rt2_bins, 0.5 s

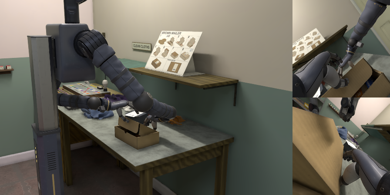R 464 -45 47, -3 34 -94, -11 93 34, 77, tips 14 3 126, 19 95 126, 4 96 125, -12 98 122, -27 97 106. L 341 -59 158, 61 -17 -77, -74 20 -64, 57, tips 16 -12 124, 21 -83 126, 4 -83 125, -13 -83 122, -28 -85 110. Base. Camera -382 -1458 651, 49 84 -24, 86 -50 0

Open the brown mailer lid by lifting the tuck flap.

0 128 128 128 128 128 128 30 128 126 128 128 129 128 128 128 128 128 128 128 128 128 128 120 125 158 128 128 128 120 128 128 128 128 128 128 128 128 128 128 128 128 128 128 128 128 128 128
